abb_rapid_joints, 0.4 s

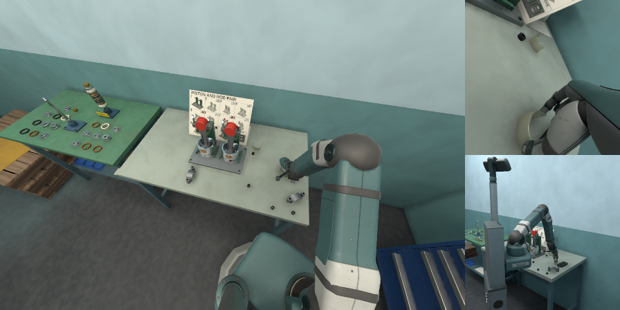R joints -30 52 109 -21 -22, 543 277 31, 18 -16 -97, 68 74 0, 33, tips 15 14 124, 16 79 125, 6 44 69. Torso joints 701. Base. Head 40 55. Camera -5 219 841, 44 37 -82, 64 -77 0
MoveAbsJ [-29.7,52.3,109.4,-20.9,-22.3], vmax, fine, tool0;
g_MoveTo 32.5;
Set_thumb [15.2,13.8,124.3];
Set_index [15.6,79.2,125.3];
Set_middle [6.2,43.5,68.8];
Set_torso [700.6];
Set_base [0.0,0.0,0.0];
Set_head [40.0,55.1];

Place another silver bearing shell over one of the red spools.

MoveAbsJ [-29.8,50.0,110.6,-19.8,-22.3], vmax, fine, tool0;
g_MoveTo 17.6;
Set_thumb [16.1,25.3,123.2];
Set_index [16.4,68.2,124.3];
Set_middle [6.3,43.5,65.4];
